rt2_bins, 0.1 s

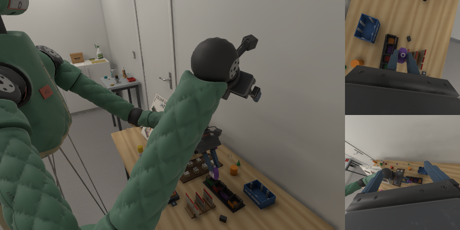R 766 -385 556, 56 63 -54, 63 -74 -22, 110. L 762 -252 180, 17 -52 -84, -95 -30 0, 23. Base. Camera 500 -892 756, 15 89 -44, 98 -20 -7

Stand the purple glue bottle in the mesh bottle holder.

0 128 128 128 128 128 128 0 134 118 117 128 128 128 205 128 128 128
